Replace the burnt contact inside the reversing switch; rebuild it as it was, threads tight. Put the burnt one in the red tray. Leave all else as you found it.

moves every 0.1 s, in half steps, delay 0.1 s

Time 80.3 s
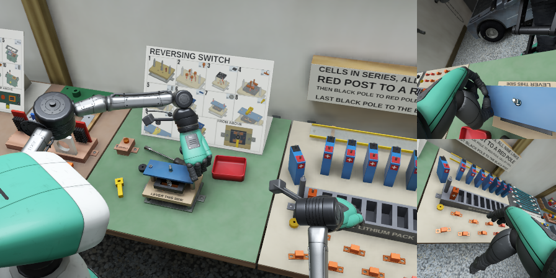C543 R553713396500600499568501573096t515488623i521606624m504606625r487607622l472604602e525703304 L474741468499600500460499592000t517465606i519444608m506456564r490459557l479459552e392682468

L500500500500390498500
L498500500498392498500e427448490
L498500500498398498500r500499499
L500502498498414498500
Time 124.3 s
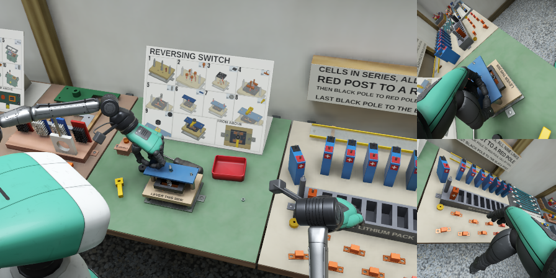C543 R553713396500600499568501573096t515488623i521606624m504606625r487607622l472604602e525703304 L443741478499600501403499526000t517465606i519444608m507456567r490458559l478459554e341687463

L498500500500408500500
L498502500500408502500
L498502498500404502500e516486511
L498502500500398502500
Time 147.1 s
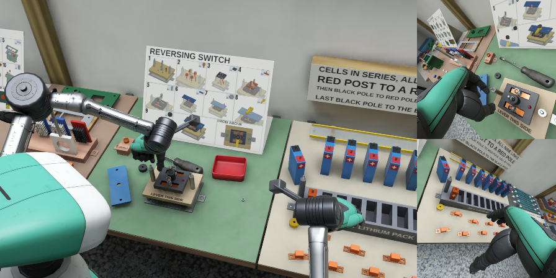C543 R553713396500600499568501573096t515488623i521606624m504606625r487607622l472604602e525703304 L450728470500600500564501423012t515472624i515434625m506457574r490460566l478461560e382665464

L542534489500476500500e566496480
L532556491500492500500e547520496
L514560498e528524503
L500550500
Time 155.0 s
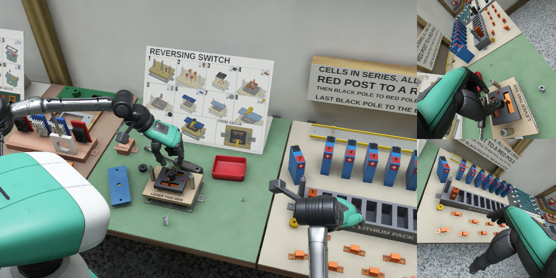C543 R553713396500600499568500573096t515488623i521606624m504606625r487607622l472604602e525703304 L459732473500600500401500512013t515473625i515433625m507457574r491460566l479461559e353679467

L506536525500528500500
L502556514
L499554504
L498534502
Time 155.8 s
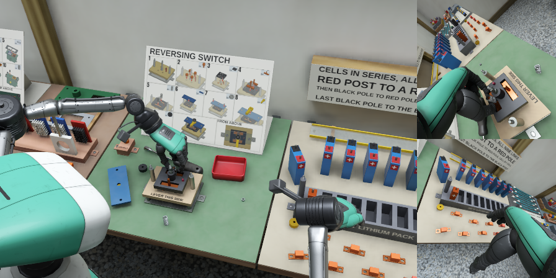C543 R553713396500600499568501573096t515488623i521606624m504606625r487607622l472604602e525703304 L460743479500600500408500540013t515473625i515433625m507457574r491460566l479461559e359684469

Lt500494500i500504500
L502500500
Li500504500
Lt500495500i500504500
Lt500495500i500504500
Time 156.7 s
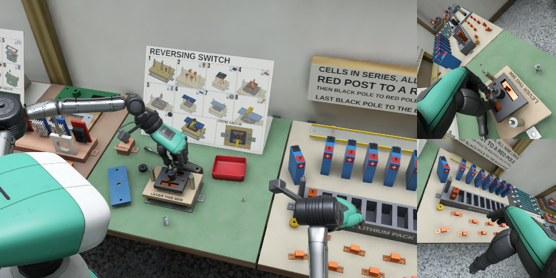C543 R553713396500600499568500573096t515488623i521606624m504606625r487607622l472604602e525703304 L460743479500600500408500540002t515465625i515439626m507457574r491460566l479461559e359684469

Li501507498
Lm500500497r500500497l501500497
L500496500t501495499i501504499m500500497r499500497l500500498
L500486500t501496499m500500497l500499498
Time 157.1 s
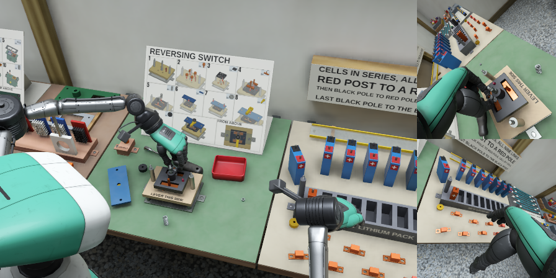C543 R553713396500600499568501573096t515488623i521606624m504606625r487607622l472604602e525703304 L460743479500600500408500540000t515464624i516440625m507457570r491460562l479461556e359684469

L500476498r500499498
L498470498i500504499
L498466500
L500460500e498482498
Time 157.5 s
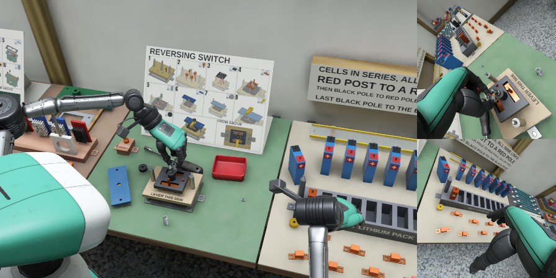C543 R553713396500600499568501573096t515488623i521606624m504606625r487607622l472604602e525703304 L460738479500600500408500540001t515464624i516440625m507457568r490459560l479460554e358683469

Re500506502 L499456496e497480495
L489446480e483478491
L474446461500504500500
L459476441500516500500
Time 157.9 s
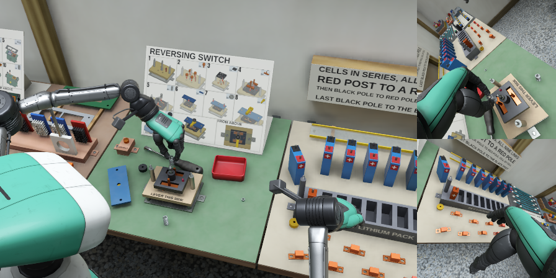C543 R553713396500600499568501573096t515488623i521606624m504606625r487607622l472604602e525704304 L459730477500600500408500540001t515464624i516440625m507457568r491459560l479460554e357679468

L449520427500526500500
L448552425498530502500
L451562427498530502500t500495499i501506499
L458570436498522500500t500494498i501506498m500499499e469522493
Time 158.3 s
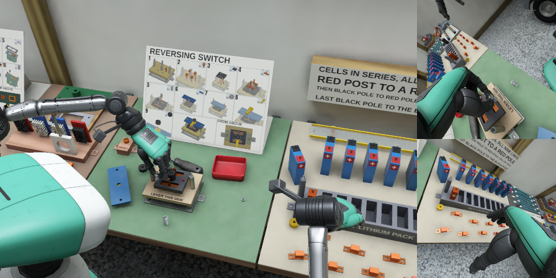C543 R553713396500600499568500573096t515488623i521606624m504606625r487607622l472604602e525704305 L450731464500600500415500553001t515464624i516440625m507457568r491459560l479460554e348682466

L466578448500514500500r499499499l500499499
L476582464t501495499i501504499l500499500
L483580477
L491564490t501496499m500500501r500500501
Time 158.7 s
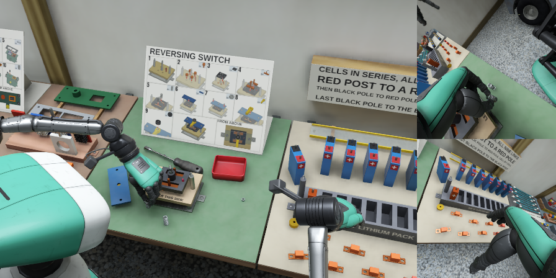C543 R553713396500600499568501573096t515488623i521606624m504606625r487607622l472604602e525704304 L442749452500600500422499562001t515464624i516440625m507456567r490458560l479459554e343687464

L498544498l500501501
L500526500
L500516498
L500508500
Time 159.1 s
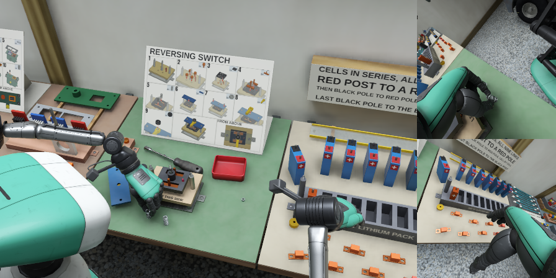C543 R553713396500600499568501573096t515488623i521606624m504606625r487607622l472604602e525704304 L442758452500600500422500562001t515464624i516440626m507456568r490458561l478460555e343690465

hold
L500500500
hold
Lt501497499i500503499
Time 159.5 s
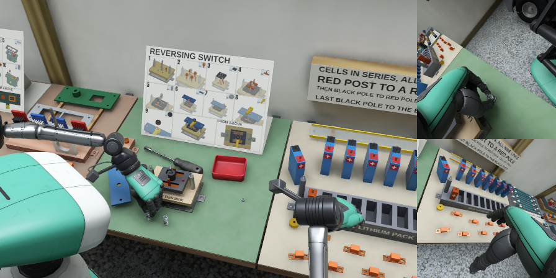C543 R553713396500600499568500573096t515488623i521606624m504606625r487607622l472604602e525704304 L442758452500600500422500562001t515464624i516440626m507456568r490458561l478460555e344690465

Lt500499500i500501500
Lt500501500i500499500
Lt500501500i500499500
Lt500502500i500498500
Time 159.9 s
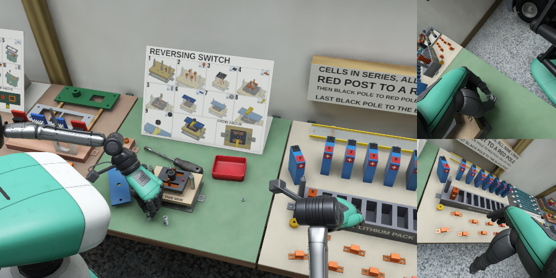C543 R553713396500600499568501573096t515488623i521606624m504606625r487607622l472604602e525704304 L442759452500600500422500562003t515465625i516439626m507456568r490458561l478460555e344690465

Lt500503500i500497500
Lt500503500
Lt500503500i499499500m500500502r500500502l500500502
L500498500r500502503l501501503
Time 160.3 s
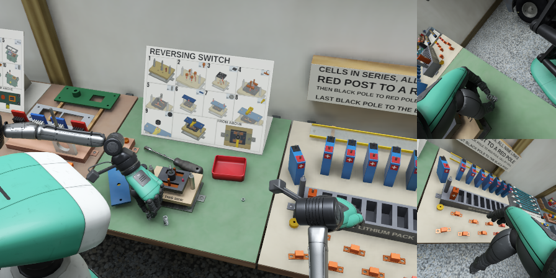C543 R553713396500600499568501573096t515488623i521606624m504606625r487607622l472604602e525704304 L442759452500600500422500562007t515468625i516437626m507456568r490458561l478460555e344690465

Lr500502503
L500494500m499500502r500501503l501501502
L500480500l500500502
L500460500m500500502
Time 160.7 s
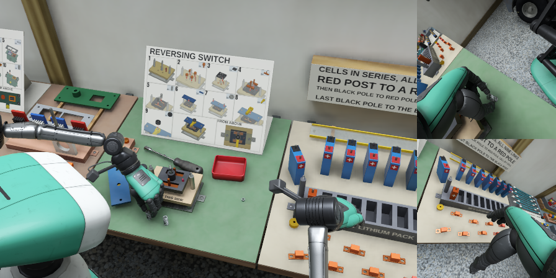C543 R553713396500600499568501573096t515488623i521606624m504606625r487607622l472604602e525704304 L442758452500600500422500562009t515470625i515436626m506456571r490460565l479461558e343690465

L505436509m500500502r500500501e498482498
L515422521m500500502e508476501
L529424543500494500500e523474508
L543434562500486500500m500500501e534474514
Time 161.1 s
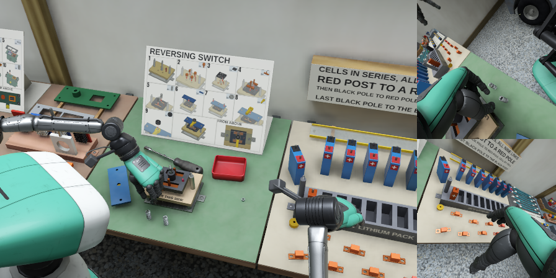C543 R553713396500600499568500573096t515488623i521606624m504606625r487607622l472604602e525703304 L443746454500600500422500562009t515470625i515436626m506456573r490460566l478461559e343687464

L551440575500484500500e544474513
L552446577500484500500e549472512
L552464577500484500500
L549486573502484500500
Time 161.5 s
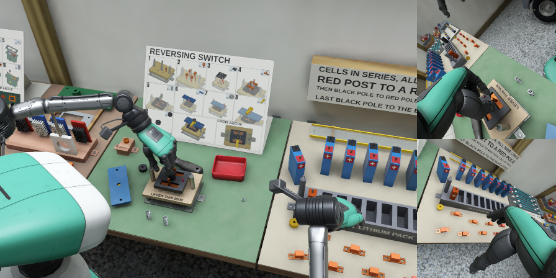C543 R553713397500600499568501573096t515488623i521606624m504606625r487607622l472604602e525704304 L454733469500600500415500553008t515470625i515436626m506456574r490460566l478461559e352682467

L534520550
L516548527
L505552509
L500534502
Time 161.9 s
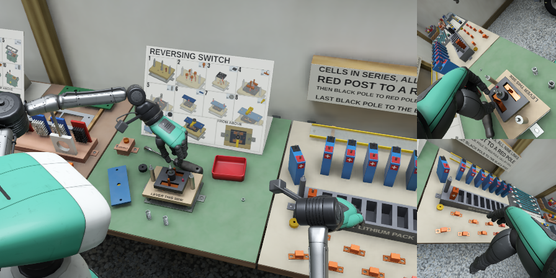C543 R553713396500600499568501573096t515488623i521606624m504606625r487607622l472604602e525704304 L460738479499600500412500548009t515470625i515436626m506456574r490460566l478461559e360682469

L498516498
hold
hold
hold
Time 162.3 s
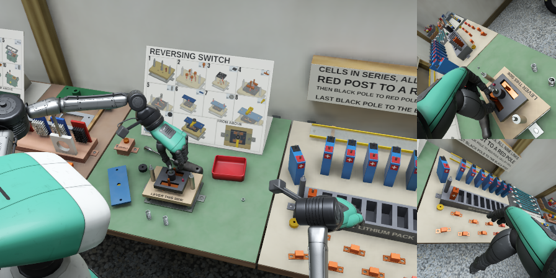C543 R553713396500600499568500573096t515488623i521606624m504606625r487607622l472604602e525704304 L460741478500600500412500548009t515470625i515436626m506456574r490460566l478461559e360684469

L502506500
L502514500
L502520498
L502518498e502500500
Le504498501
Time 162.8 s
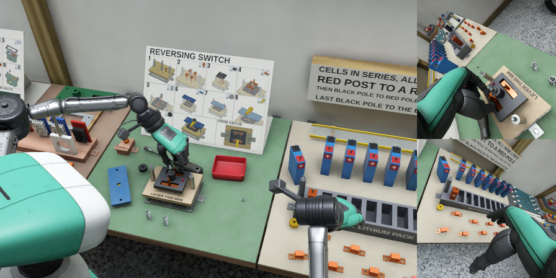C543 R553713396500600499568501573096t515488623i521606624m504606625r487607622l472604602e525704304 L460743479500600500412500548009t515470625i515436626m506456574r490460566l478461559e361685469

L500502500
hold
hold
L498500500500498500500t500494500i500506500
hold
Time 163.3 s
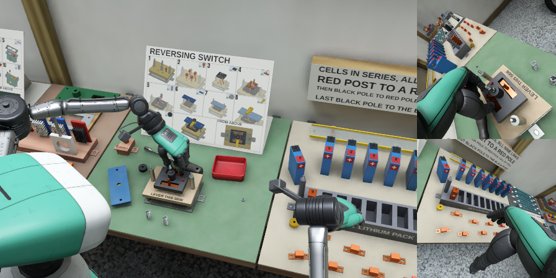C543 R553713396500600499568500573096t515488623i521606624m504606625r487607622l472604602e525704305 L461745478500600500412500548009t515470625i515436626m506456574r490460566l478461559e361684470

Lt500494500i501507500
Lt500495500i501507500
Li501507500
Lt501497499i501504499
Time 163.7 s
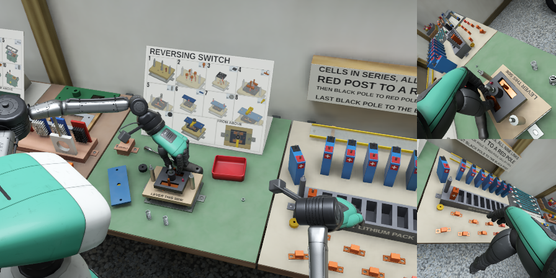C543 R553713396500600499568501573096t515488623i521606624m504606625r487607622l472604602e525704305 L460745478500600500412500547000t515464625i516443626m506456574r490460566l478461559e361684469

Lt501493497i501507497m500501499r500499499l501500499
Lt501490496i501509496m500500497r500500497l501500497
hold
Lt501490497i502510497m500500497r500500497l501500497
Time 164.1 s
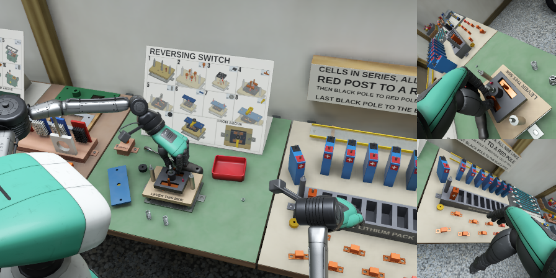C543 R553713396500600499568501573096t515488623i521606624m504606625r487607622l472604602e525704305 L460745478500600500412500547000t515463625i516445626m506456573r490460565l479461559e361684469

Lm500500497r500500497l501500497
Lm500500497r500500497
L500492500
L500480500m500500497r500499497l500500498
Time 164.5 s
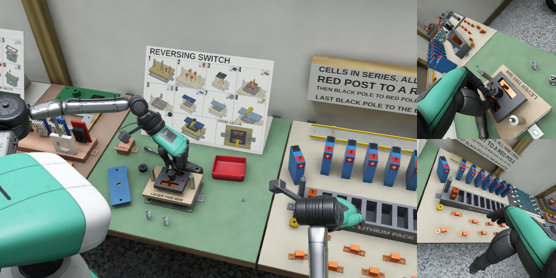C543 R553713396500600499568501573096t515488623i521606624m504606625r487607622l472604602e525704305 L460745478500600500412500547000t515463624i517445626m506456569r490460561l479461555e361684469

L500468500
L498460500
L499444496m500500497r499499498l500499499
L502424488e499474496
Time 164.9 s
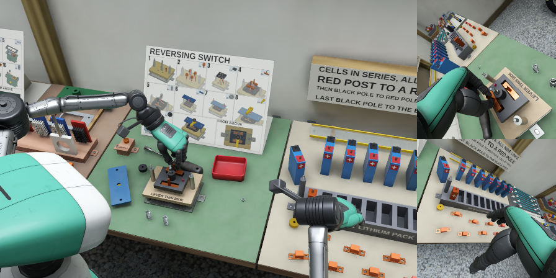C543 R553713396500600499568501573096t515488623i521606624m504606625r487607622l472604602e525704305 L460739478500600500412500547000t515463624i517445626m506456566r490459558l479461553e360683469

L509424467e499466492
L516444438m500499499r500499499l500499499e503470494
L519486418e505484497
L524518413498500500500
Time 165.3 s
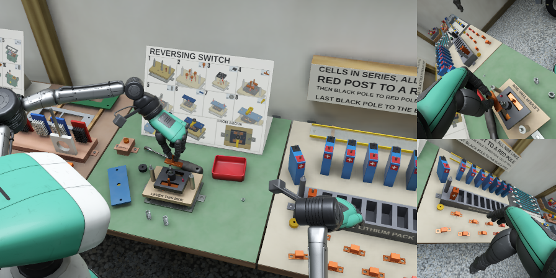C543 R553713396500600499568500573096t515488623i521606624m504606625r487607622l472604602e525704305 L461727474500600501412500547000t515463624i517445626m506456563r490459557l479460552e360678468

L520554412
L520562416
L519566422
L518570428e532504505
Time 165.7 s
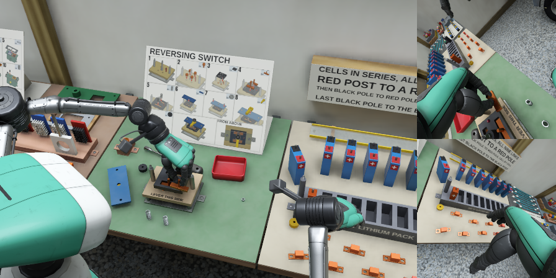C543 R553713396500600499568500573096t515488623i521606624m504606625r487607622l472604602e525704305 L466732456499600500412499547000t515463624i517445626m506455563r490458556l478459551e363677468

L514576441e534504504
L508578461e532510503
L504570478e519516505
L503548494500500498500e512516504
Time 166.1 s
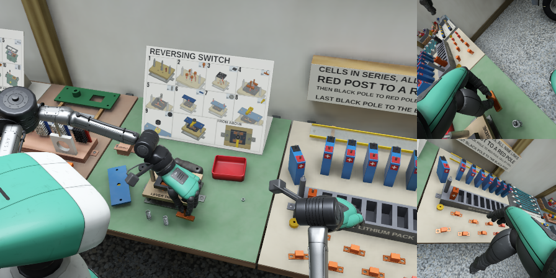C543 R553713396500600499568501573096t515488623i521606624m504606625r487607622l472604602e525704304 L470750442499600500412499547000t515463624i517445626m506455563r490458556l478459551e370679469

L500532500e506514503
L500520500e506506501
L500512500
hold
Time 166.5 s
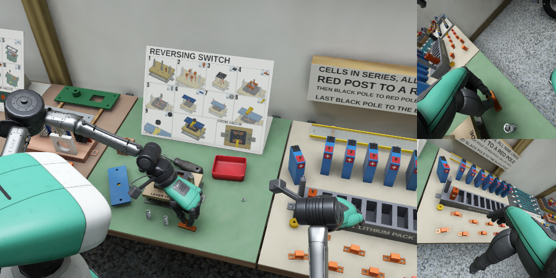C543 R553713397500600499568500573096t515488623i521606624m504606625r487607622l472604602e525704305 L470758441500600500412500547000t515463624i517445626m506455563r490458556l478459551e372681470

hold
Lt502491497r500499499l500499500
hold
Lt501495499i500505498
Lt499500500i500499500r500501500l500501500
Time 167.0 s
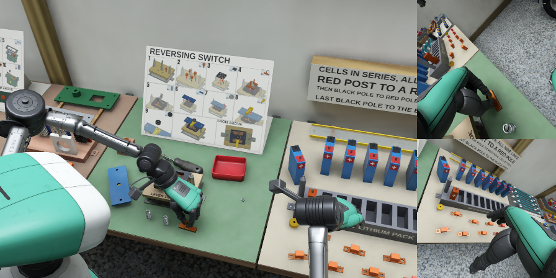C543 R553713396500600499568501573096t515488623i521606624m504606625r487607622l472604602e525704304 L470758441500600500412500547000t515463624i517445626m506455563r490458556l478458551e372681470

Lt500501500
Lt500501500i500498500
Lt500502500i500498500
Lt500503500i500497500
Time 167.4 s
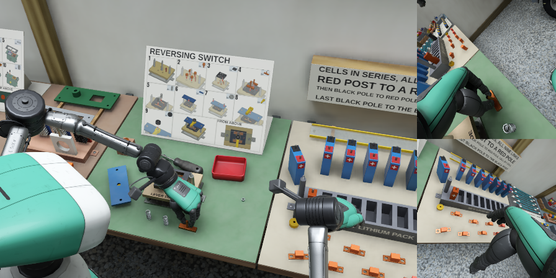C543 R553713396500600499568501573096t515488623i521606624m504606625r487607622l472604602e525704304 L470758441500600500412500547001t515465625i517443626m506455563r490458556l478459551e372681470

Lt500506500i499493500m500502503r500501504l501501503
Lt500504500m500501504r500501503
Li499496500m500501507r500501507l501501506
Lm500499505
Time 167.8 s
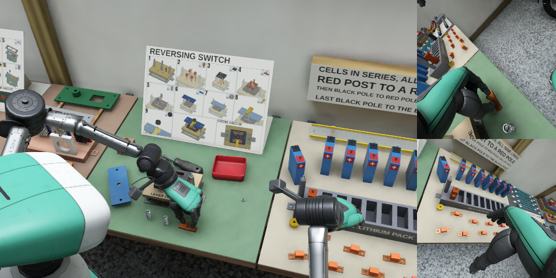C543 R553713396500600499568501573096t515488623i521606624m504606625r487607622l472604602e525704304 L470758441500600500412500547008t515470625i516437626m506456565r490459559l478460553e372681470

Li499501499m500500503r500500503
Lm500500502r500500502l500500502
L498498500m500500502r500500502l500500502
Lm500500502r500500502
L500488500m500500502r500500502
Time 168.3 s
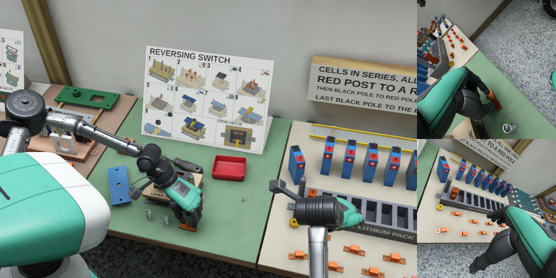C543 R553713396500600499568501573096t515488623i521606624m504606625r487607622l472604602e525704304 L470758441500600500412500547008t515470625i515437625m507456571r490460564l478461559e372681470

L500470500m500500502
L497446504
L492428513m500500501
L489432520500488500500e467476493
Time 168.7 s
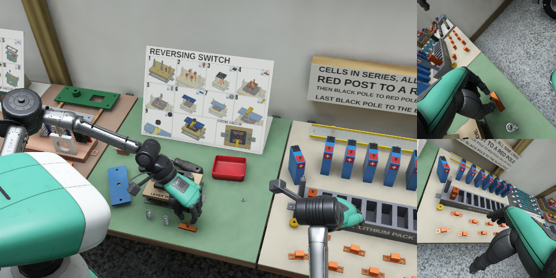C543 R553713396500600499568501573096t515488623i521606624m504606625r487607622l472604602e525704304 L470753441500600500412500547008t515470625i515437625m507456573r490460566l478461559e370680470

L488452524500468500500e469468489
L489474520500448500500
L491490515498436502500e477476490
L496492512498430502500e491482492
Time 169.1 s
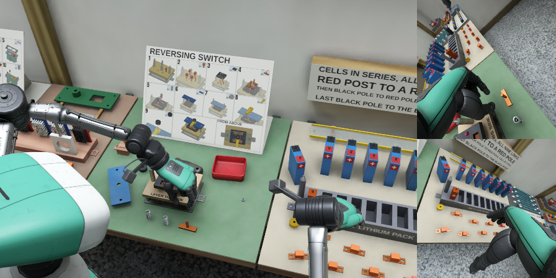C543 R553713396500600499568501573096t515488623i521606624m504606625r487607622l472604602e525704304 L467743446500600500404500528008t515470625i515437625m507456574r490460566l478461559e364674468

L494494509500428502500
L494494511500428502500
L491492515500426500500
L491490521500426502500
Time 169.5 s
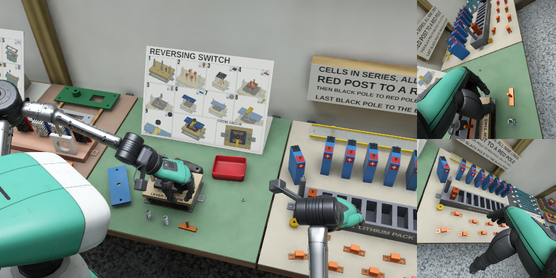C543 R553713396500600499568500573096t515488623i521606624m504606625r487607622l472604602e525704305 L466741448500600500401500484008t515470625i515437625m507456574r490460566l478461559e363670466

L490488523502426502500e531476495
L488490524502426502500e537474494
L488490522500426502500e544476493
L488490522500426502500e548476492
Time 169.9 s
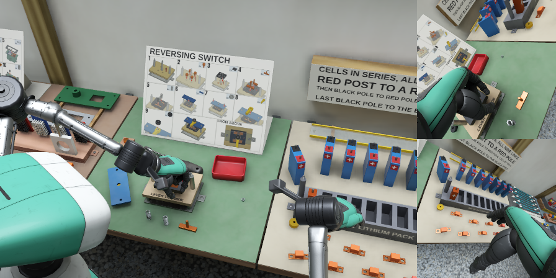C543 R553713396500600499568501573096t515488623i521606624m504606625r487607622l472604602e525704305 L465739453500600500422500437008t515470625i515437625m507456574r490460566l478461559e368666466

L488490522500426502500e550476490
L488490524502426502500e550480490
L488490524502426502500e550486490
L488490522500426502500e548490490
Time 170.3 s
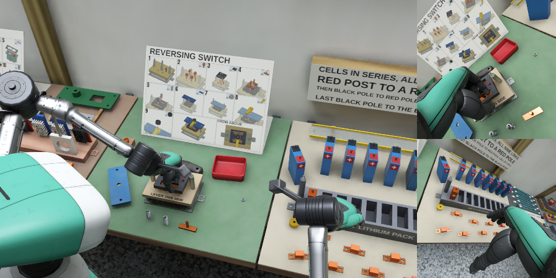C543 R553713396500600499568501573096t515488623i521606624m504606625r487607622l472604602e525704304 L462736458501600500471500404008t515470625i515437625m507456574r490460566l478461559e377662464

L488490522500428502500e546492489
L489490520500428502500e544496491
L491494517500428502500e547492485
L494496513500426500500e547492483
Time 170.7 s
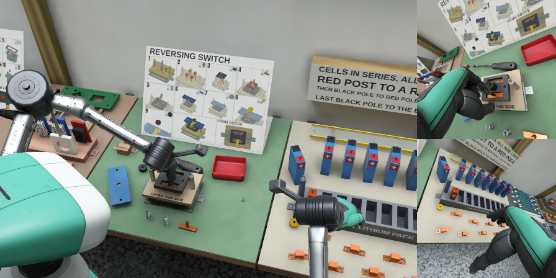C543 R553713396500600499568500573096t515488623i521606624m504606625r487607622l472604602e525704304 L459734462500600500522500403008t515470625i515437625m507456574r490460566l478461559e387661462

L494496509502428500500
L494504511500442500500
L489524520500468502500
L488532522500488502500
